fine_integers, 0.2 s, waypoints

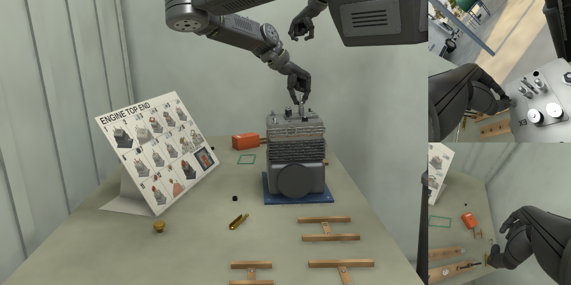R 450 -266 1138, 0 0 -100, 100 0 0, 14, tips 14 20 91, 14 57 92, 5 37 62, -8 34 56, -18 32 50. L 316 -45 985, 0 0 -100, 57 82 0, 2, tips 14 -29 105, 13 -50 105, 5 -38 53, -9 -35 47, -19 -35 43. Base. Camera -287 866 1184, 70 -66 -27, -70 -71 -8
45027,-26624,113788,22180,22230,48,1402,1402,2042,9085,1429,5746,9178,548,3662,6188,-848,3371,5564,-1828,3245,5016,31616,-4517,98450,9471,29952,-15,247,1351,-2863,10461,1324,-4950,10542,502,-3790,5261,-893,-3549,4728,-1850,-3534,4304,0,0,0

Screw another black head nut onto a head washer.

45055,-26572,113792,22099,22282,7,1449,1368,2024,9091,1427,5749,9174,549,3674,6065,-851,3372,5565,-1797,3263,4990,31559,-4518,97297,9385,29965,-18,51,1477,-3872,10156,1505,-3963,10196,497,-3791,5252,-911,-3573,4719,-1795,-3439,4282,-14,-22,0
